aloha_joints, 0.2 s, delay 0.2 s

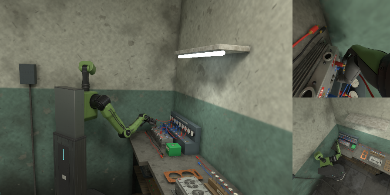R joints 27 17 87 -51 -52, 685 -353 901, 46 -70 -55, 84 54 0, 13, tips 16 27 106, 17 68 107, 7 44 66, -10 42 58. Torso joints 666. Base. Camera -1030 -1221 1513, 85 50 -16, 51 -86 5
[0.465, 0.292, 1.518, -0.896, -0.907, 0.14, 0.016, 0.027, 0.106, 0.017, 0.068, 0.107, 0.007, 0.044, 0.066, -0.010, 0.042, 0.058, 0.666, 0.000, 0.000, 0.000]

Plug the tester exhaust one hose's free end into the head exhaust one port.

[0.463, 0.289, 1.527, -0.905, -0.908, 0.16, 0.016, 0.026, 0.106, 0.017, 0.068, 0.108, 0.006, 0.043, 0.074, -0.010, 0.041, 0.065, 0.666, 0.000, 0.000, 0.000]
